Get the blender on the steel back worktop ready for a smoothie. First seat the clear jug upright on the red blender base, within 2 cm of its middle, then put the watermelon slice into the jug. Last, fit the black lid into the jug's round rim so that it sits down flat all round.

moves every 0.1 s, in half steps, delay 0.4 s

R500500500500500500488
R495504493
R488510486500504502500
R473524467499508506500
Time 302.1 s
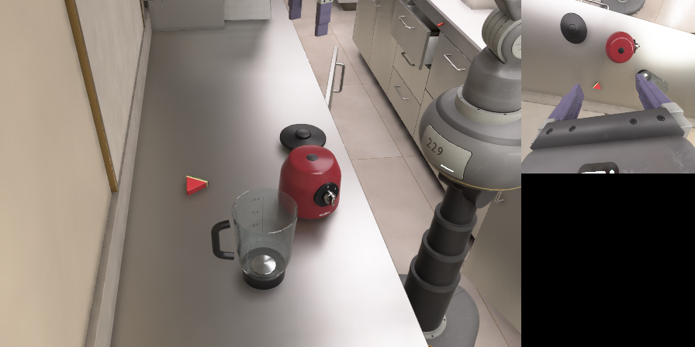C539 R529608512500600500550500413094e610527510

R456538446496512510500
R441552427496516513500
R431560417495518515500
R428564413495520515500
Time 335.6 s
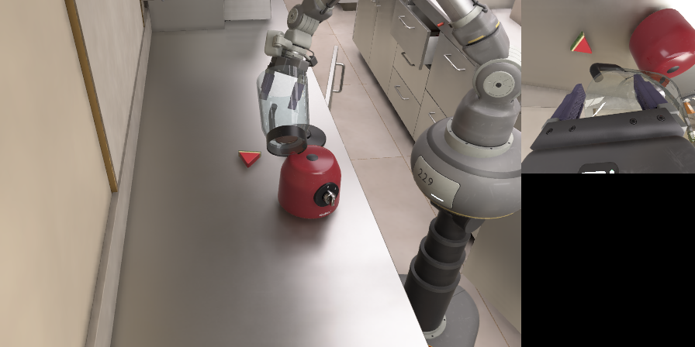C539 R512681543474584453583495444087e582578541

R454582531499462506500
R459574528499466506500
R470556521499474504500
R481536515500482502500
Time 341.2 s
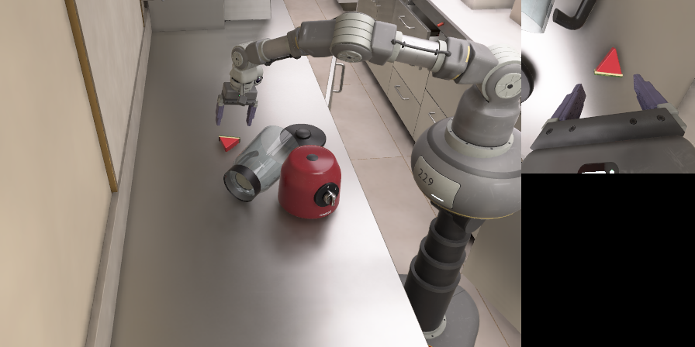C539 R482709565482598503403483481087e556619519

R497498504496524497500
R498498502496514497500
R500500500
hold
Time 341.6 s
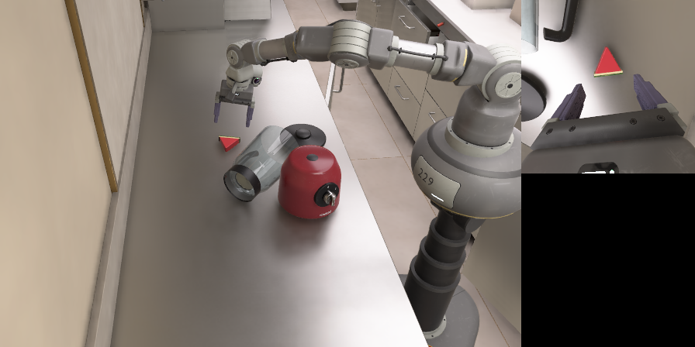C539 R481709566485599502401485503087e556622520

hold
hold
R500508500
R498520502
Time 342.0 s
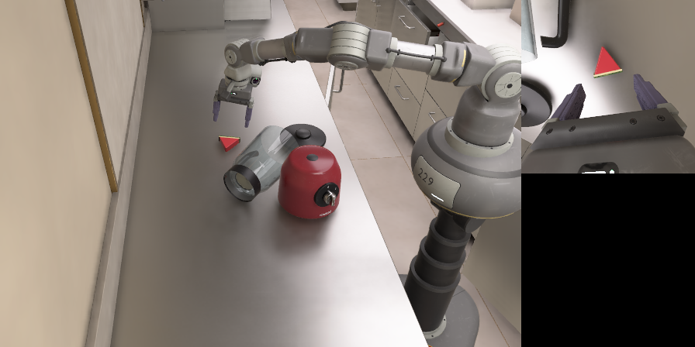C539 R481709566487599502402487512087e556624521

R496540501
R492554501
R492562499
R492558499
R494546501
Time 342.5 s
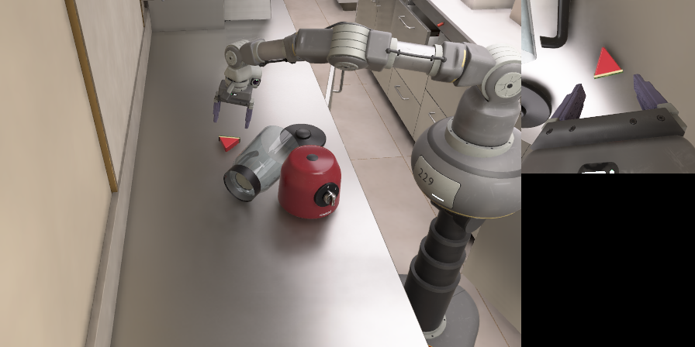C539 R481710566487599502402487512087e556625521

R496532501
R498516500
hold
hold
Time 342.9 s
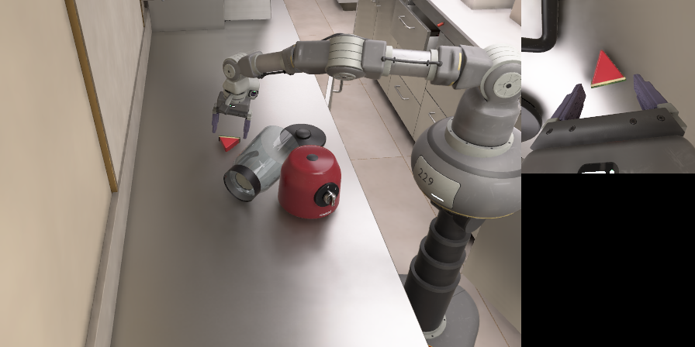C539 R479722566487599501402487512087e556636526

R500500500500500502497
hold
hold
R502498500
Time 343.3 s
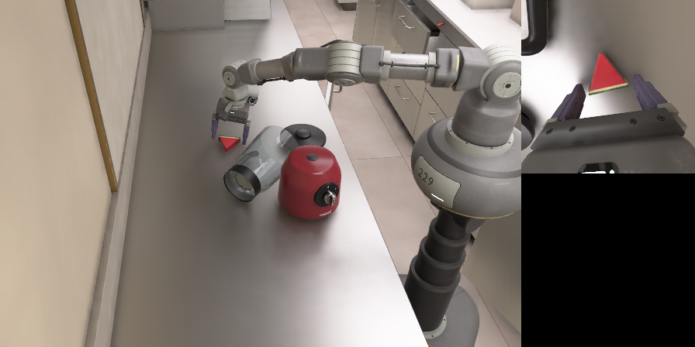C539 R478725566487599502402487512087e556638526

R502498500500500500497
hold
R500498500500500500497
hold
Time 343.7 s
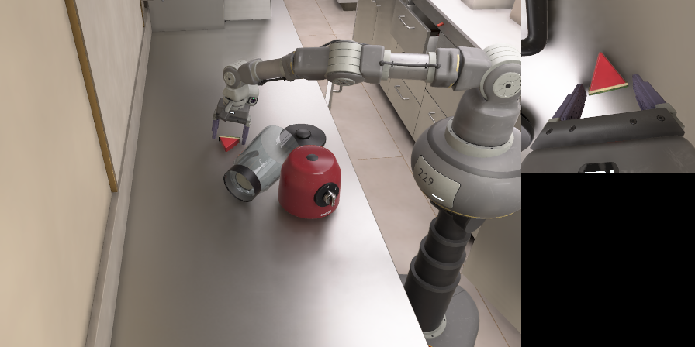C539 R478725566486599501402486512084e556638526

R500500500500500500497
hold
R500500500500500500497
hold
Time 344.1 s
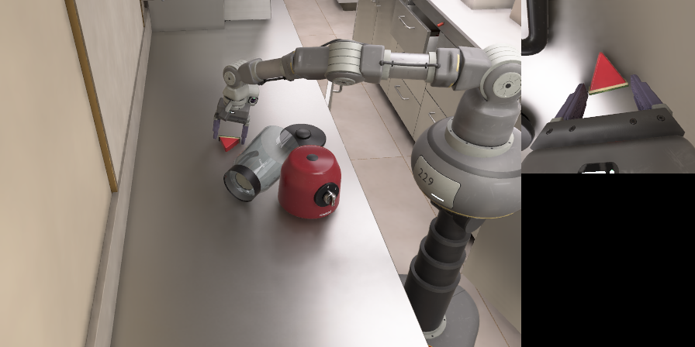C539 R478725566486599501402486512078e556637526

R502498500500500500497
hold
R500498500500500500497
hold
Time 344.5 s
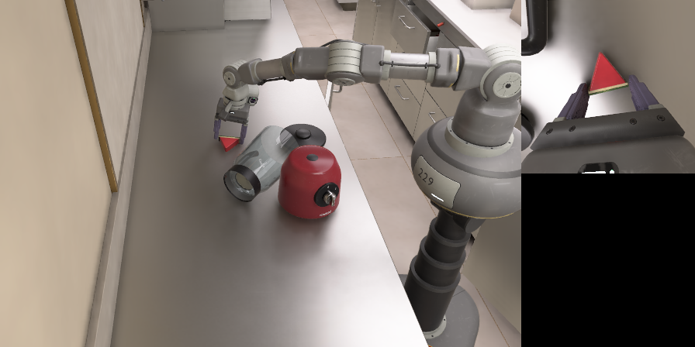C539 R478725566486599501402486512072e556638526

R500500500
R502500500500500500497
hold
hold
